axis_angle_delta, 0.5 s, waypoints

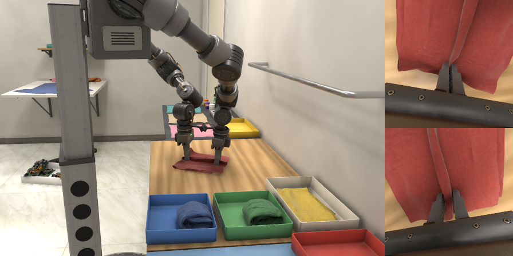R 445 -22 15, -6 5 -100, 59 81 0, 18. L 338 62 15, 7 -5 -100, -58 -81 0, 3. Base. Camera -106 -1198 537, 33 90 -28, 94 -34 1

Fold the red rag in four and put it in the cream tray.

right position: -0.1 -0.1 -0.2; rotation: -0.30 0.50 0.81 0.1; gripper: 1.3
left position: 0.1 0.0 0.0; rotation: -0.02 0.00 -1.00 0.6; gripper: 0.0
base: 0.0 0.0 0.1
